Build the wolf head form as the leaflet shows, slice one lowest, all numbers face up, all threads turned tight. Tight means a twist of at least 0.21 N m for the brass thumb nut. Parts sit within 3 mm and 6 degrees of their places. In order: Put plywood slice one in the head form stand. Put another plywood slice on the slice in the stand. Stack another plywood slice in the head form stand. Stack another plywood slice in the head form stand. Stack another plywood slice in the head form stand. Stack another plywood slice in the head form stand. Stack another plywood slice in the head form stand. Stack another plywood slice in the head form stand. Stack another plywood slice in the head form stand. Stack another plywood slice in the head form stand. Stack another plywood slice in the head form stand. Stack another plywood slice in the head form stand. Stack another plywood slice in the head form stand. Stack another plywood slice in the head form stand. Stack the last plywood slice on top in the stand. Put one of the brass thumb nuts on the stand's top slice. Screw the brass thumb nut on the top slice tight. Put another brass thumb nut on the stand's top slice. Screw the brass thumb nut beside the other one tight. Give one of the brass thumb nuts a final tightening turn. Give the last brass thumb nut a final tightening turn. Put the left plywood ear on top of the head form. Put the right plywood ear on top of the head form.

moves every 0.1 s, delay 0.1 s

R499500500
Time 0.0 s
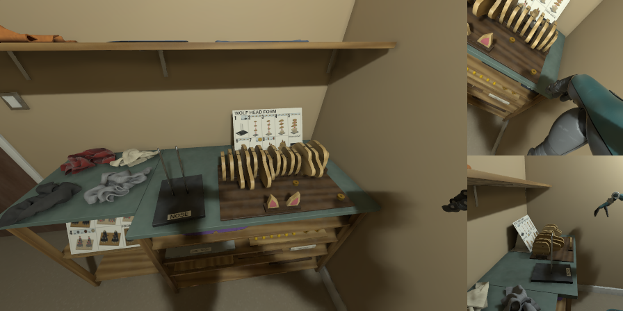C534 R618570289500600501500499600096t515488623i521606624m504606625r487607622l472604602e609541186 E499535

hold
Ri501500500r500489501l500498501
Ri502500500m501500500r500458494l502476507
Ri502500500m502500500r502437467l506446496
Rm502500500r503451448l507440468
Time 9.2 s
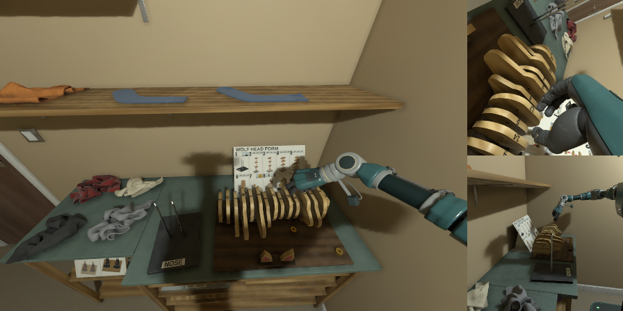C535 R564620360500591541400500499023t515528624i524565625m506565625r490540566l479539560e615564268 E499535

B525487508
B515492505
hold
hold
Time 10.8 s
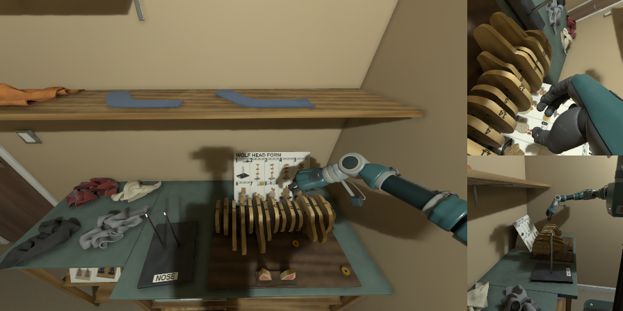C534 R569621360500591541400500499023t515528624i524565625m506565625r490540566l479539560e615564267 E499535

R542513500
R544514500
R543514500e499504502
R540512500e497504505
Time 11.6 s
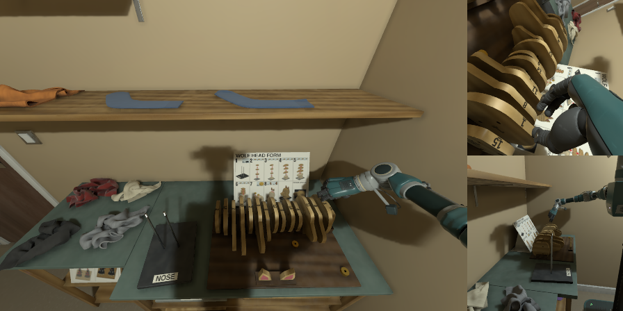C534 R601632361499591541400500499023t515528624i524565625m506565625r490540566l479539560e615569267 E499535

hold
hold
E498502
E482517
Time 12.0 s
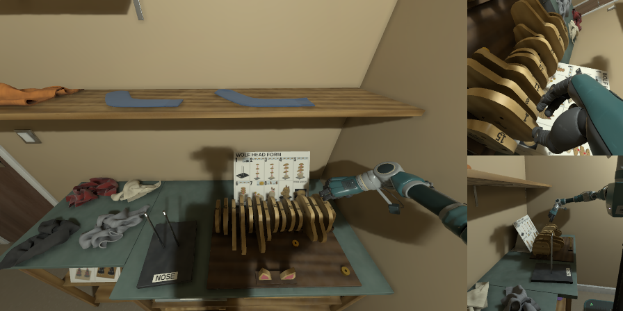C534 R602631361500591541400500499023t515528624i524565625m506565625r490540566l479539560e615568267 E499535

E456541
E432563
E426569
E443553
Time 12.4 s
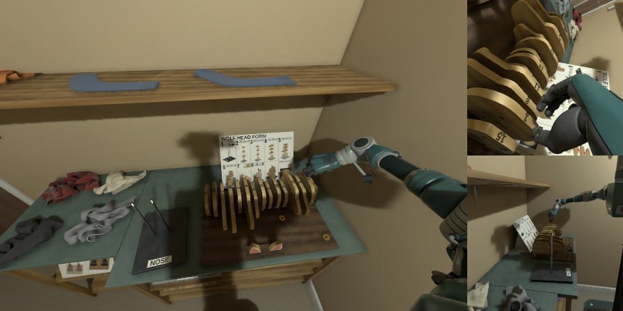C542 R582629376494591540401500485023t515528624i524565625m506565625r490540566l479539560e608565284 E491543

hold
hold
hold
hold
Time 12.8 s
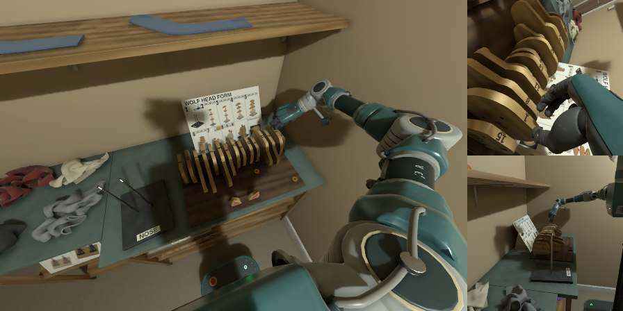C552 R552625392486591538406500466023t515528624i524565625m506565625r490540566l479539560e596562307 E480553

hold
hold
R500506500
R500513501
R499517501500500501500
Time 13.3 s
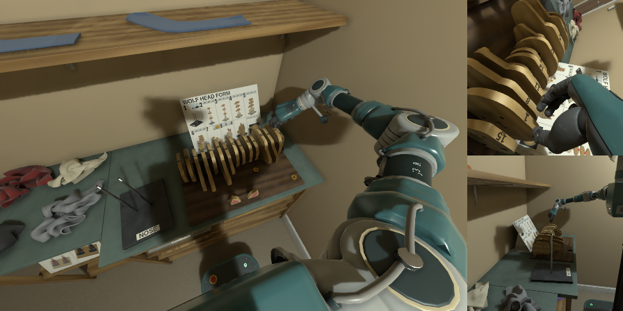C553 R552626392486591538406500466023t515528624i524565625m506565625r490540566l479539560e595562308 E480553

R499517500
R499517498
R499516498t500503500i500497500m500497500
R498510498t500505500i500495500m500495500
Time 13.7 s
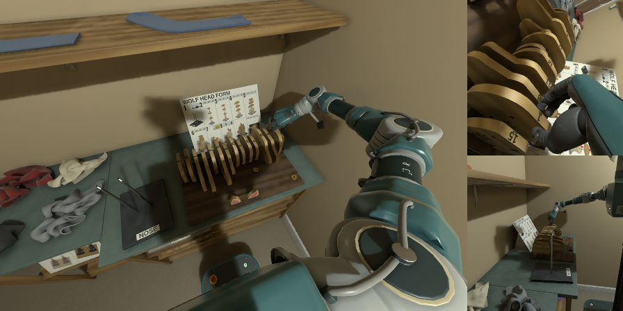C553 R552634393485591538406499465023t515528624i524566626m506565625r490540566l479539560e593566309 E480553

R498503498t500505500i500494500m500495500
R497500497t500505500i500494500m500495500
R497500497t500500499i500494500m500494500
Rt500504499i500497499m500498499
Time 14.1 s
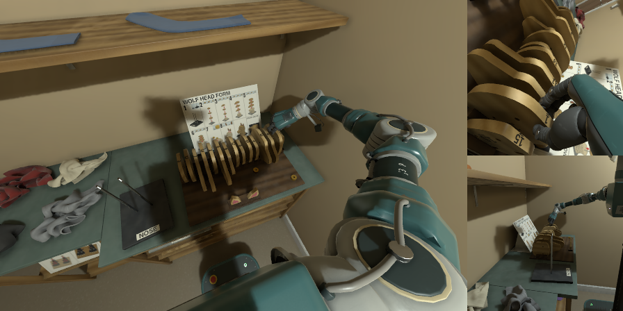C553 R551637393485591538406499465014t515531625i524560626m506560626r490540566l479539560e592567310 E480553

Rt501513496i499495497m500496497r500501498l500500498
Rt502522493i498493497m500494496r500500497l500500497
Rt503522493i498491497m500492496r500500497
Rt503520493m499491496r500500497l501500497
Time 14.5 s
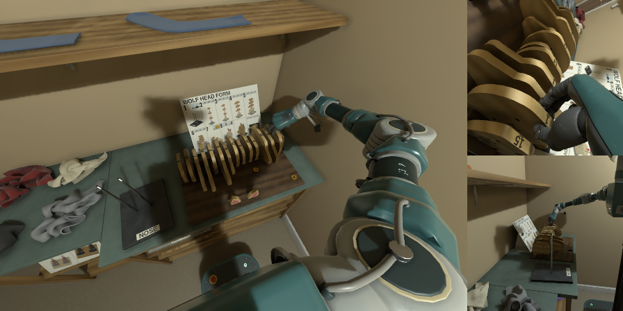C553 R551637393485591538406499466011t515533624i524559625m506559625r490540565l479539558e592567310 E480553

Ri498489496r500500497
R500499498r500500497l501501498
R500498498r500500497l500500498
hold
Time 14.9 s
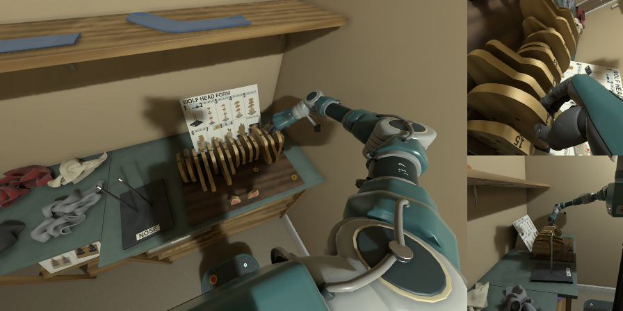C553 R551637393485591538406499466011t515534624i524559626m506559625r491540561l480539555e592567310 E480553

Rr500501497l500500498
hold
hold
R499488498r499501499l500501499
R500477498
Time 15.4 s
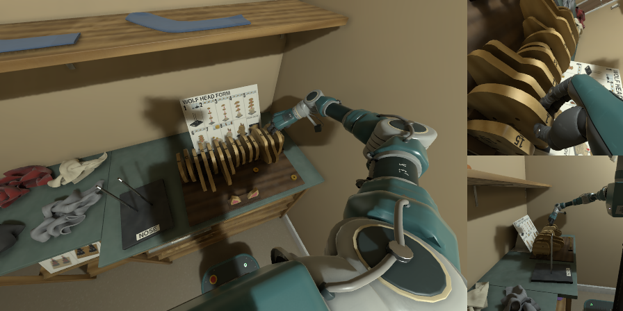C553 R551637392485591538406499466011t515534624i524559626m506559625r491541557l479540553e592567309 E480553

R500467498500500499500
R499462498r500501499l500501499e504485499
R499454498e505482498
R499448498e504483499
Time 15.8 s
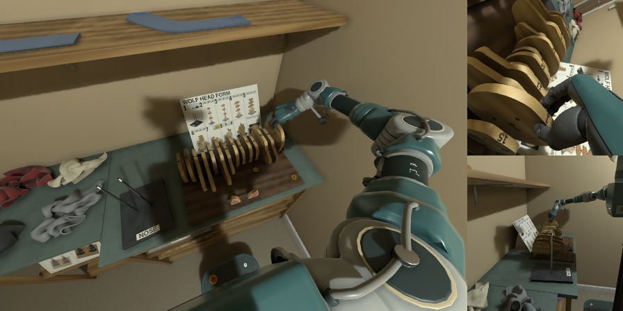C553 R551625392486591538406500466011t515534624i524559626m506559625r490542557l478541552e595562308 E480553

R499446498e503485499
R499449498e501485501
R497459496501500497500e501488500
R494470492503500494500
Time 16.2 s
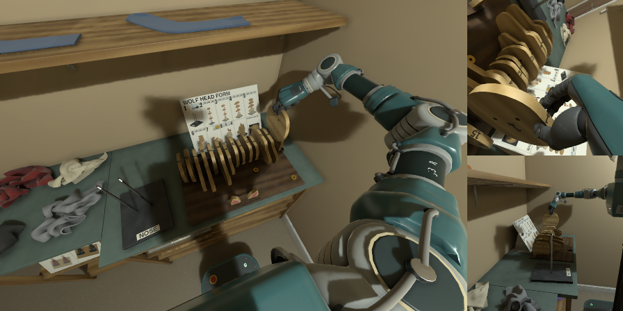C553 R551606392486591538406500465011t515534624i524559626m506559625r490542556l478541551e597555307 E480553

R488483486505500490500
R484491481506499486500
R481496477507499484500
R480496477508499483500
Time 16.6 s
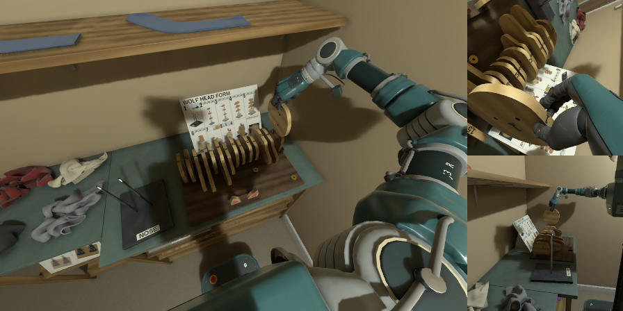C553 R547595388499590544407516465011t515534624i524559626m506559625r490542556l478541551e600552304 E480553

R481497477508499482500
R481497477507499482500
R481498477507499483500
R481497477508499483500
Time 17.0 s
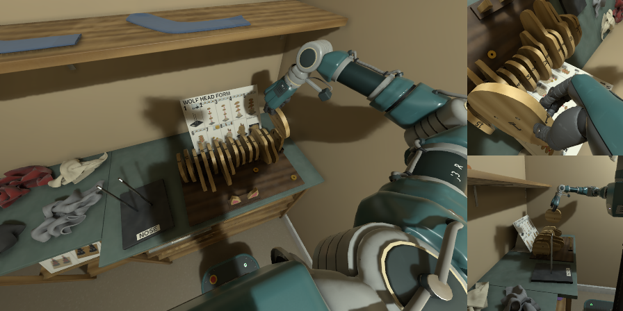C553 R540594379521582553416543468011t515533624i524559626m506559625r490542556l478541551e601550303 E480553

R481497476508499482500
R481497476507499482500e486493514
R481498477507499482500t501519493r500501499
R481498477508499482500
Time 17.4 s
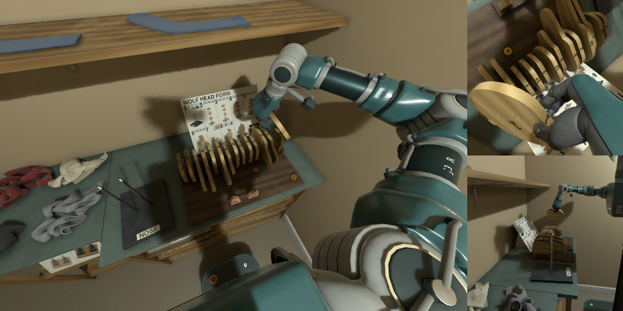C553 R533593370539568562430566473011t516533624i524559626m506559625r490542556l478541551e597548307 E480553

R480499475508499482500
R479499474508499482500
R477500472508499482500
R475501470508499482500e459494526
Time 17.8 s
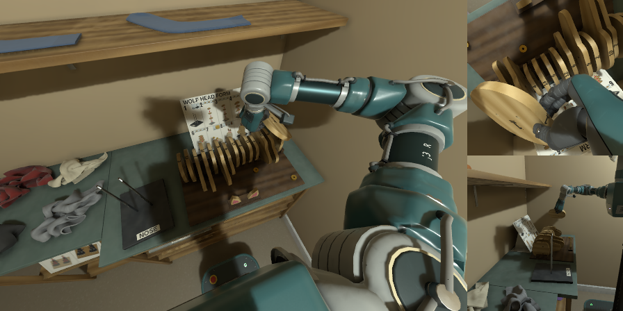C553 R526592360554547570451585480011t516533624i523559626m506559625r490543555l478542551e587546316 E480553

R474502468507500483500e453486525
R474501467507500483500e444480523
R475501467508499482500t500519493m500493497e438478520
R475502467508499482500e430477515
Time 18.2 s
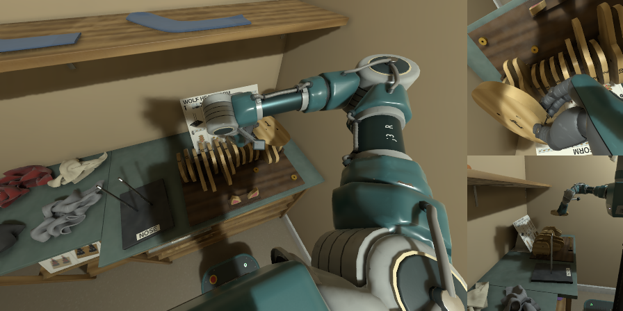C553 R515592348562525574474596490011t516533624i523559626m506558625r490543555l478542551e567540327 E480553

R476502468507499482500e426478508
R478502471507500484500e429481501
R482501476506500487500e440487496
R487500482505500490500e455489494
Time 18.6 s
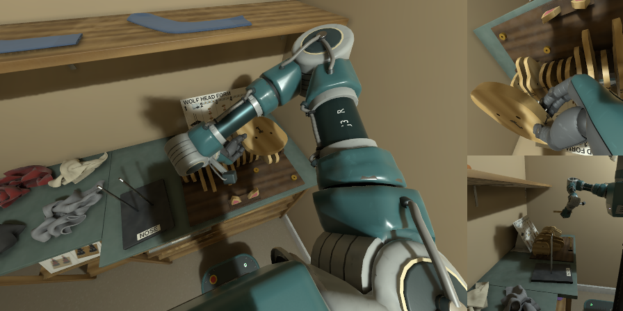C553 R506592335564500577499600501011t515533624i523559626m506558625r490543555l478542551e536531331 E480553

R494500490e476492495
R498500496500500498500e492498498
hold
hold
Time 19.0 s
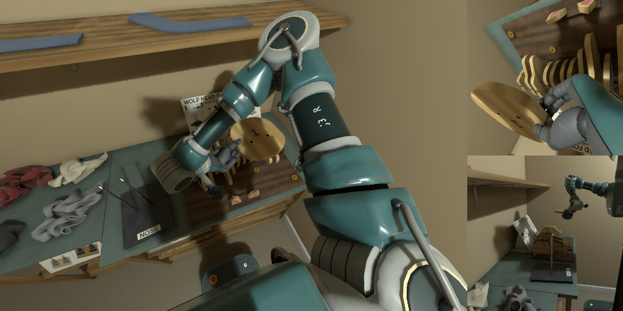C553 R503592331563491577509600505011t515533624i523559625m506558625r490543555l478542551e524528329 E480553

hold
hold
R498500498
R498500498
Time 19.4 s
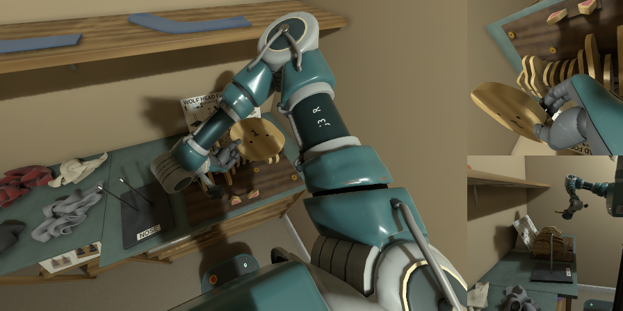C553 R502592331563491577509600504011t515533624i523559625m506558625r490543555l478542551e524528329 E480553

hold
hold
hold
B500502500
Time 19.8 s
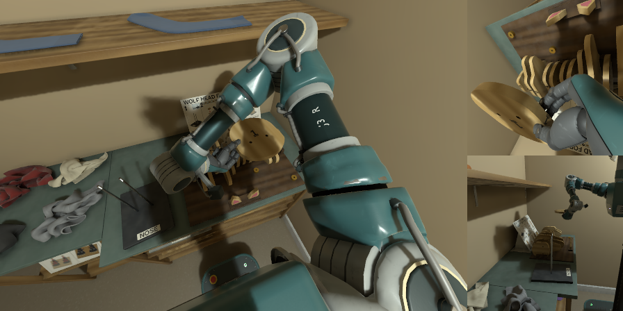C553 R502593331563491577509600504011t515533624i523559625m506558625r490543555l478542551e524529329 E480553

B501507500
R499499498501500499500 B502515500
R497499498 B503523500
B503531500
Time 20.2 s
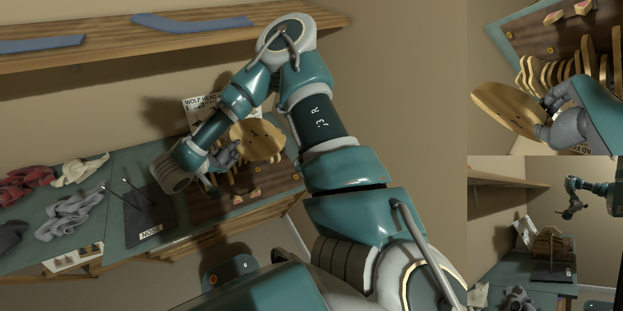C553 R501592330563491577509599505011t515533624i523559625m506558625r490543555l478542551e523529329 E480553

B504538500
B505544500
B506549500
B507554500
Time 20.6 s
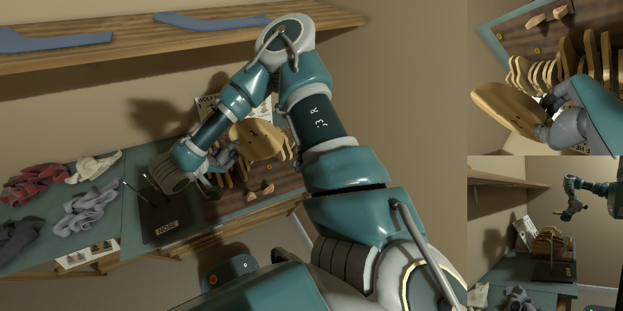C553 R501592330563490577509599505011t515533624i523559625m506558625r490543555l478542551e525529330 E480553

B507559500
B508563500
B508565500
Rt499520493m500494498 B508567500
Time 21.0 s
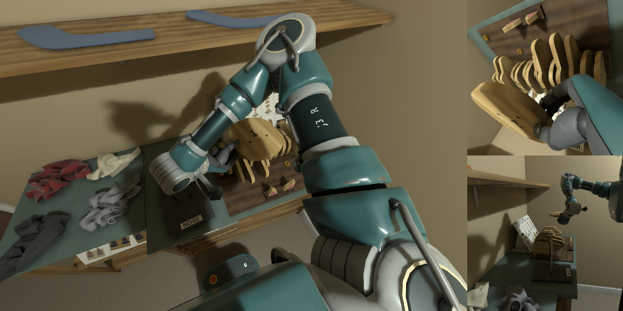C553 R502592330563490577509599505011t515533624i523559625m506558625r490543555l478542551e526529330 E480553

B508567500
B508567500
B508566500
B507564500
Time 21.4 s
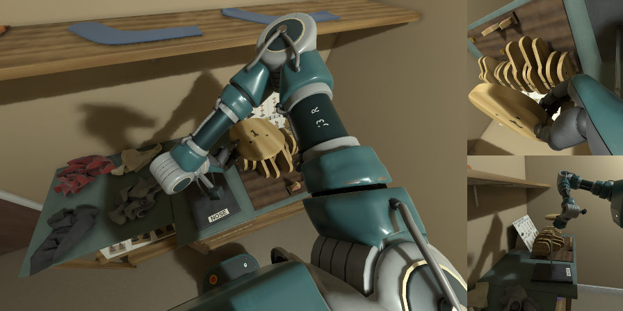C553 R502592331563490577509599505011t514533624i523559625m506559625r490543555l478542551e527529330 E480553

B507561500
B507557501
B507553500
B506547500
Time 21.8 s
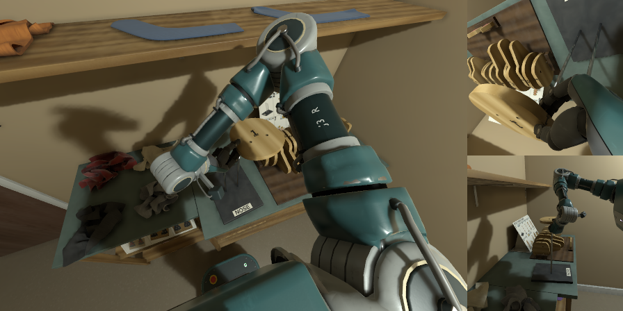C553 R502592331563490577509599505011t514533624i523559625m506559625r490543555l478542551e527529330 E480553

B505541500
Rt502520493 B504534500
B503527500
B502520500
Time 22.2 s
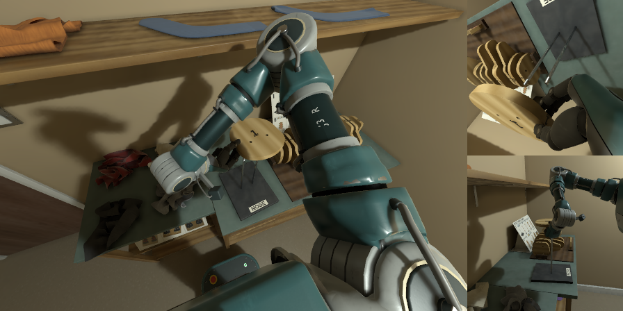C553 R502592331563490577509599505011t514533624i523559625m506559625r490543555l478542551e526529330 E480553

B501512500
hold
hold
R502501499 B500500500
